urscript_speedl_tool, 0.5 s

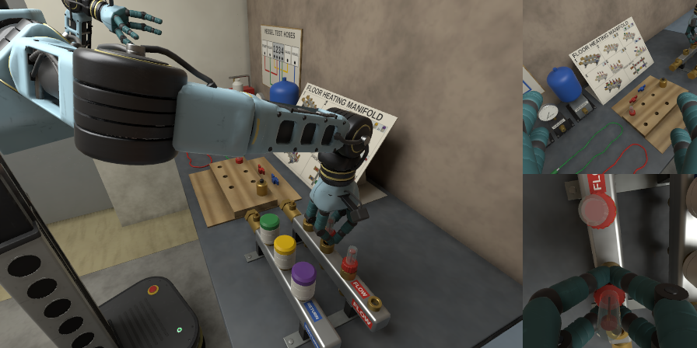R 124 397 393, 0 100 0, -96 0 -27, 0, tips 19 -5 129, 19 4 131, -19 5 130, -19 -4 131. L -359 65 934, 89 44 -15, -28 24 -93, 112, tips 19 66 131, 19 -66 131, -19 -66 131, -19 66 131. Base. Camera 514, -2 54 84, 100 4 0

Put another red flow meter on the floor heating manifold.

speedl(in_tool([0.000, 0.001, 0.012, -0.01, 0.00, 0.00]), a=5) # right
rq_move(255) # right
set_thumb([0.000, 0.000, 0.000]) # right
set_index([0.000, 0.000, 0.000]) # right
set_middle([0.000, 0.000, 0.000]) # right
set_ring([0.000, 0.000, 0.000]) # right
speedl(in_tool([0.000, 0.001, 0.000, 0.00, 0.00, 0.00]), a=5) # left
rq_move(0) # left
set_thumb([0.000, 0.000, 0.000]) # left
set_index([0.000, 0.000, 0.000]) # left
set_middle([0.000, 0.000, 0.000]) # left
set_ring([0.000, 0.000, 0.000]) # left
set_base([0.000, 0.000, 0.000])
